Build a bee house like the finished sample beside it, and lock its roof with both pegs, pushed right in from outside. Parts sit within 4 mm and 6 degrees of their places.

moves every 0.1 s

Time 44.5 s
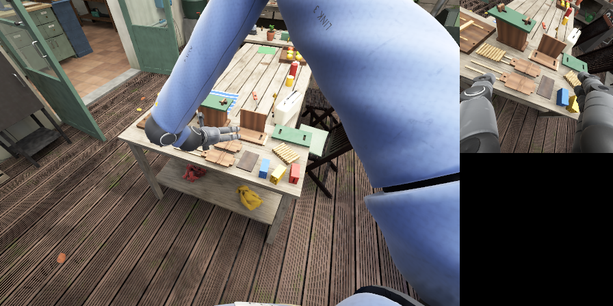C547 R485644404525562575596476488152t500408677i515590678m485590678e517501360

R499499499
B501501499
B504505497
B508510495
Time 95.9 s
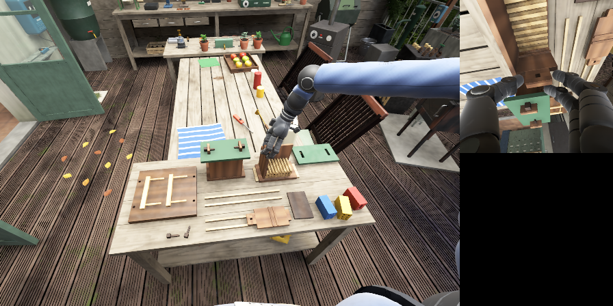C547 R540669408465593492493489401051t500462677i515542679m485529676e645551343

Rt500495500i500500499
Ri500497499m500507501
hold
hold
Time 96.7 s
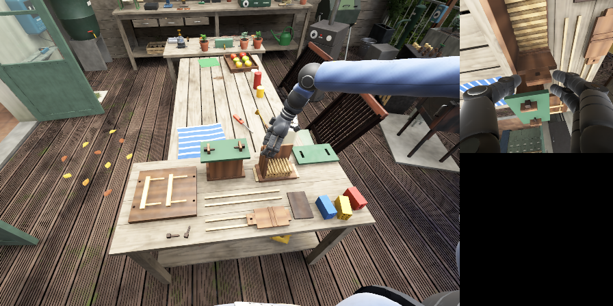C547 R540666408465593492493489401059t500458677i515540678m485540678e645550343

R496456490506501496500
R493450480511502492500e508470490
R487452466516502488500e507467491
R482460452519503486500
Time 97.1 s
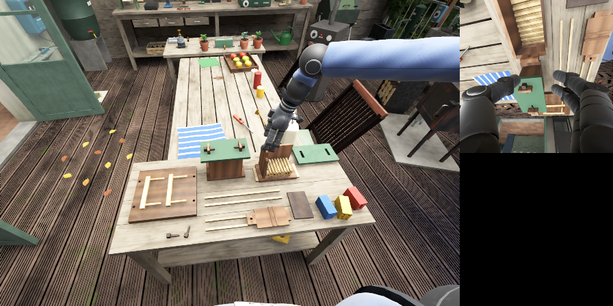C547 R537647398477597511490508401061t500457677i515541678m485542678e648539339

R479477442518503488500
R478493438515502491500
R479510437510502493500e475496520
R479521440505501494500e464498528
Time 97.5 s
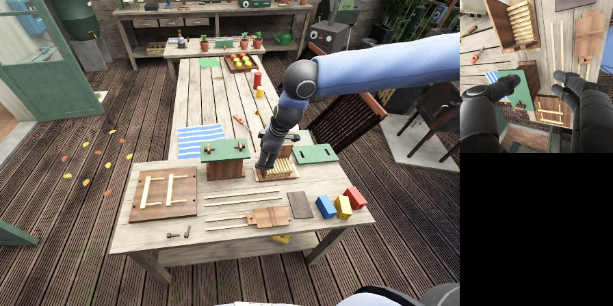C547 R529646374489594531488530405061t500457677i515541678m485542678e642534344

R481534448498501494500e462512531
R484544456493500495500e464524528
R487553463489500496500e474532521
R489555467487500497500e479537516
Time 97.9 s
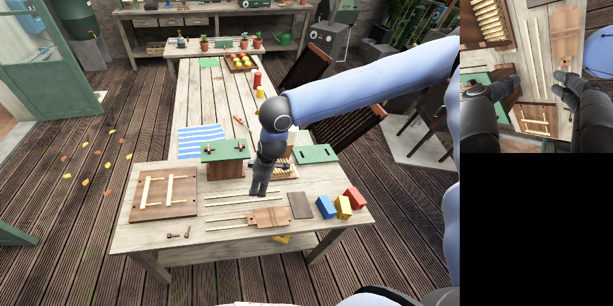C547 R523666356495598521489521403061t500457677i515541678m485542678e627541356

R490557468486500497500e480540514
R489555470487500497500
R489553473488500498500
R491548477490500498500
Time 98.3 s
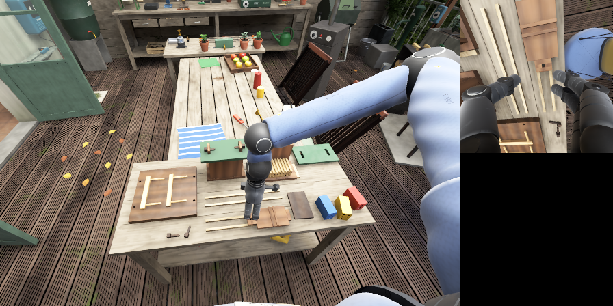C547 R520689344499600503490503401061t500457677i515541678m485542678e616558362

R495538485494500499500e493528502
R497527492
R499513497
hold
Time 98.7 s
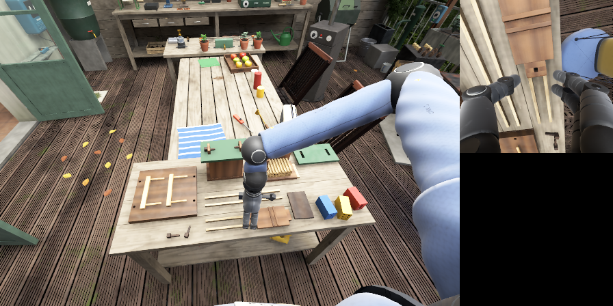C547 R519699341500600500490500401061t500457677i515541678m485542678e613567363

R499498500500500500500
hold
hold
hold
R499510499499500500500
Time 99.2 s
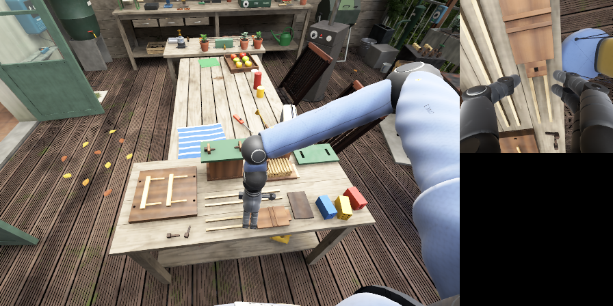C547 R519699341500600499490499401061t500457677i515541678m485542678e613567363

R499522499
R499527499499499500500
R499522499
R499513499
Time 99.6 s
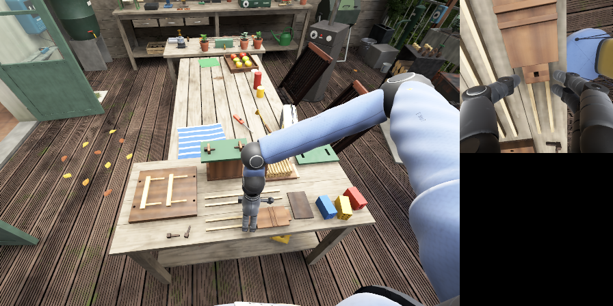C547 R519709342500600498491498400061t500457677i515541678m485542678e612574362

hold
hold
hold
Rt500504500i500496500m500496500
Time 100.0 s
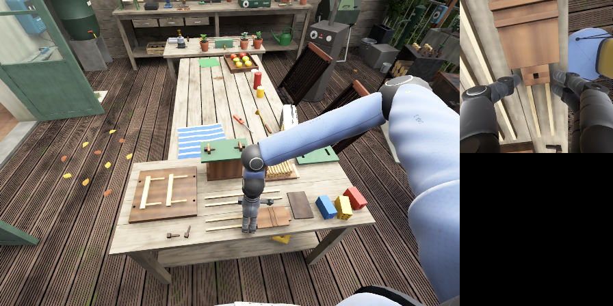C547 R519710341500600498491498400061t500457677i515541678m485542678e612575362

Rt500512500i500488500m500488500
Rt500512500
Rt500506500i500494500m500494500
Rt500502498i500499499m500499499
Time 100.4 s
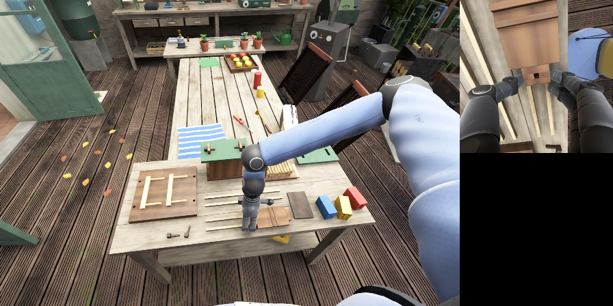C547 R519710341500600498491498400046t500466677i515534678m485534678e612575362

Rt500503498i500498499m500499499
Rt500508498i500493499m500494499
Rt500508499i500492499
Rt500508499i500491499m500493500
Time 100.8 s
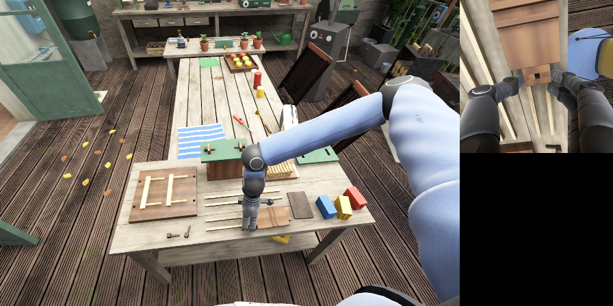C547 R519710341500600498491498400043t500468676i515535678m485532678e612575362

Rt500508498i500489497m500494499
Rt500508498i500488497m500494499
Rt500509498i500487497m500493499
Rt500510497i500487497
R500498500
R502489501501501500500t500511497i500485497m500492498
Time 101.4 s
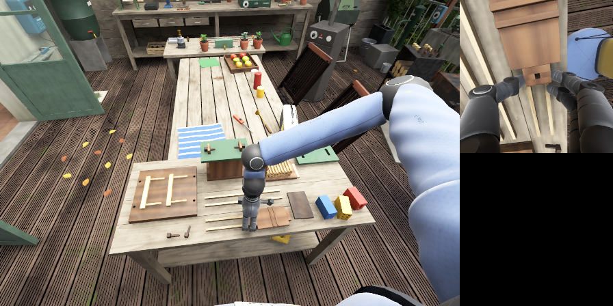C547 R519710341500600497491497400042t500469676i515534678m485531678e613575362

R505478501e511482498
R509467501t500513496i500484496m500491497
R513461500i500482496m500494499
R518458501501500500500t500514496i500481495
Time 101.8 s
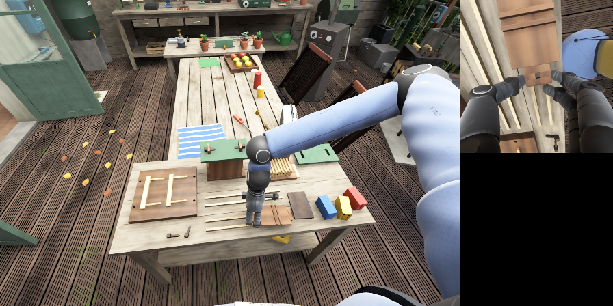C547 R523698342500600498490498400036t500470676i515535678m485522675e618566360

R522458502
R527461502501500499500t500516496i500479495m500497500e533469483
R531463503
R534467504t500517495i500477494m500496499
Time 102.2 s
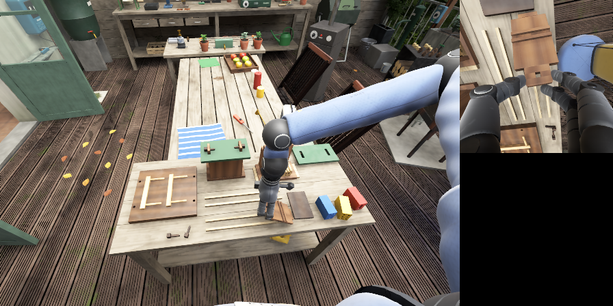C547 R533682344499600500490500400034t500471676i515536679m485519675e631553353

R538472503t500518494i500475493m500496498
R541477504t500519494i500476494
R541479504t500517495i500477494m500499500e543486462
R537477504t500515496i500478495m500501501e537486464
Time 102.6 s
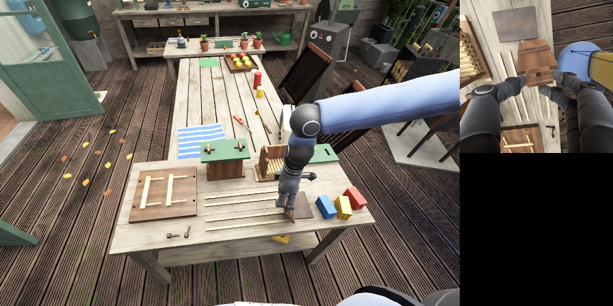C547 R550672346499600500490500400031t500472676i515537679m485515674e650547339

R530474504t500512497i500479495m500503502e531485468
R517474502t500510497i500481495m500504501
R506477500t500508498i500482496m500505502
R499486499t500507498i500484496m500505501
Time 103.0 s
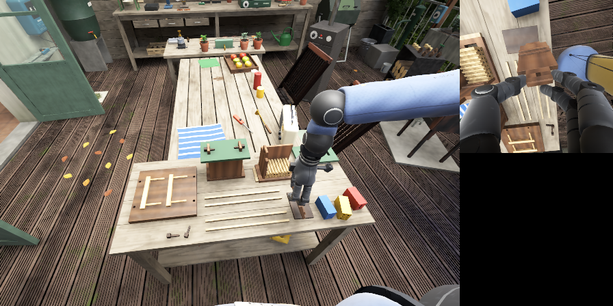C547 R559662347499600500490500400034t500471676i515536679m485519675e658541330

Rt500506498
Ri500485496
Rt500509498i500482496
Rt500514496i500479495m500497499
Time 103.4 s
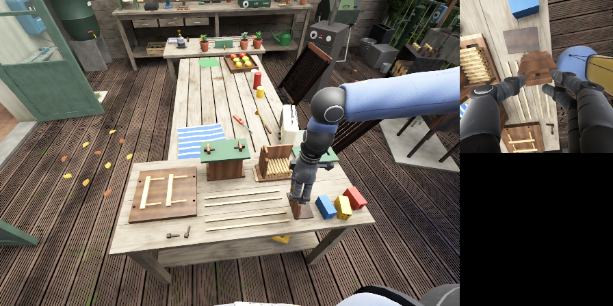C547 R559661347500600500490500400037t500470677i515535679m485522676e658541330

Rt500516495i500478494m500494498
hold
R499498499i500479494m500497499
R501496502500504499500t500513496i500481495m500501500
